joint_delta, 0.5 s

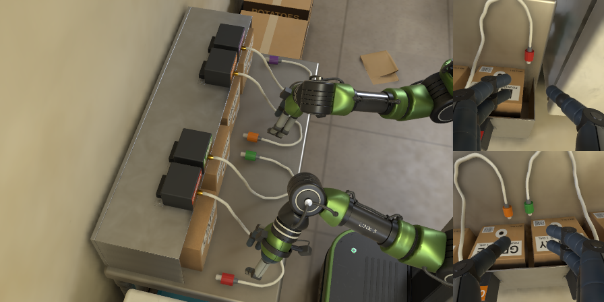R joints -22 -1 108 -46 -100 -71, 513 -151 941, 39 0 -92, 0 100 0, 48, tips 0 -33 146, 12 32 147, -12 32 147. L joints -7 -5 113 -43 -91 -82, 504 250 941, 38 0 -92, 0 100 0, 47, tips 0 33 146, 12 -31 147, -12 -31 147. Torso joints 715. Base. Camera 474 676 2000, 12 -55 -83, -98 -22 0

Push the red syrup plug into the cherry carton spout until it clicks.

R500500501500500500501t500499500i500500500m500500500 L500500501500499499501t500500500i500500500m500500500 T448 B500500500
